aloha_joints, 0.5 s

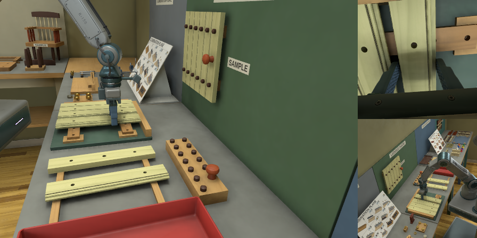R joints -51 38 -29 118 34 32 -15, 453 205 853, 0 0 -100, 22 -98 0, 60. Torso joints 526. Base. Camera 581 -662 1212, 11 92 -38, 99 -10 5
[-0.891, 0.663, -0.506, 2.058, 0.598, 0.563, -0.264, 0.55, 0.526, 0.000, 0.000, 0.000]

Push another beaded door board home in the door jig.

[-0.666, 0.553, -0.323, 2.204, 0.802, 0.511, -0.555, 0.55, 0.525, 0.000, 0.000, 0.000]
